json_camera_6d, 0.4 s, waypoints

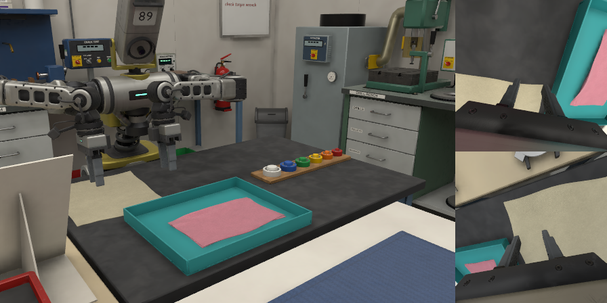R -342 73 1065, 7 98 20, -55 -13 82, 44. L -170 38 1174, 8 98 20, 55 12 -82, 44. Base. Camera 473, 0 -95 -30
{"right": {"position": [-0.342, 0.073, 1.065], "rotation": [-0.830, 0.171, -0.532, -0.554, -0.131, 0.822], "gripper": 0.044}, "left": {"position": [-0.170, 0.038, 1.174], "rotation": [0.830, -0.171, 0.530, 0.552, 0.124, -0.825], "gripper": 0.044}, "base": [0.000, 0.000, 0.000]}

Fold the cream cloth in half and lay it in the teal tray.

{"right": {"position": [-0.432, 0.096, 1.107], "rotation": [-0.833, 0.163, -0.529, -0.553, -0.255, 0.793], "gripper": 0.044}, "left": {"position": [-0.260, 0.062, 1.216], "rotation": [0.830, -0.172, 0.530, 0.558, 0.240, -0.795], "gripper": 0.044}, "base": [0.000, 0.000, 0.000]}
